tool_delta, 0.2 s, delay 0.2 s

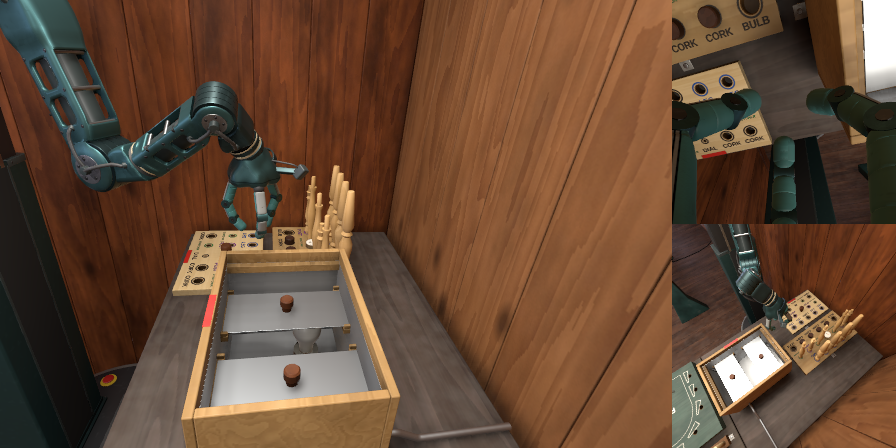R -137 322 631, 2 100 0, -58 2 -81, 41, tips 0 -29 152, 25 14 153, -25 14 152. Base. Camera 557, 3 44 90, 100 -8 0

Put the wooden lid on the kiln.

R404459550499499504501i500500500m500500500 B500500500
